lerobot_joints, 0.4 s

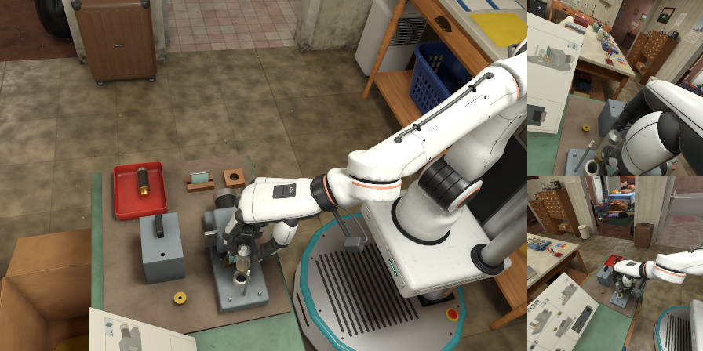R joints -18 -10 118 -55 41 64, 617 107 175, 26 9 -96, 89 -41 21, 10, tips 22 46 176, 22 90 178, 10 64 89, -15 60 80, -31 59 73. Torso joints 320. Base. Camera 760 455 893, -25 -57 -78, -96 26 11
{"j1.pos": -18.3, "j2.pos": -9.6, "j3.pos": 117.8, "j4.pos": -55.2, "j5.pos": 40.6, "j6.pos": 64.5, "grip.pos": 7, "thumb_x.pos": 21.6, "thumb_y.pos": 46.0, "thumb_z.pos": 176.0, "index_x.pos": 21.5, "index_y.pos": 90.3, "index_z.pos": 177.7, "middle_x.pos": 9.5, "middle_y.pos": 64.3, "middle_z.pos": 89.3, "ring_x.pos": -14.6, "ring_y.pos": 60.1, "ring_z.pos": 79.8, "little_x.pos": -30.9, "little_y.pos": 59.4, "little_z.pos": 72.5, "t1.pos": 320.1, "forward.pos": 0.0, "left.pos": 0.0, "turn_left.pos": 0.0}

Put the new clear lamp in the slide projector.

{"j1.pos": -18.0, "j2.pos": -8.6, "j3.pos": 121.0, "j4.pos": -58.5, "j5.pos": 36.8, "j6.pos": 70.9, "grip.pos": 0, "thumb_x.pos": 22.7, "thumb_y.pos": 55.5, "thumb_z.pos": 173.7, "index_x.pos": 22.9, "index_y.pos": 81.8, "index_z.pos": 175.5, "middle_x.pos": 9.4, "middle_y.pos": 63.7, "middle_z.pos": 89.6, "ring_x.pos": -14.9, "ring_y.pos": 60.6, "ring_z.pos": 79.4, "little_x.pos": -30.1, "little_y.pos": 59.1, "little_z.pos": 73.0, "t1.pos": 320.2, "forward.pos": 0.2, "left.pos": 0.1, "turn_left.pos": 0.0}
